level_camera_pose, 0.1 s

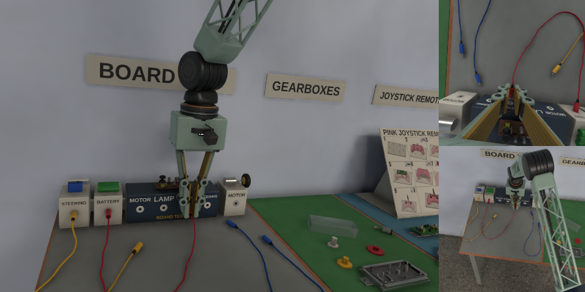R -36 358 723, 0 100 0, -94 0 -33, 11. Base. Camera 416, 3 25 97, 99 -11 0
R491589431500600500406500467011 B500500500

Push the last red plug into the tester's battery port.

R491589432500600500406500467000
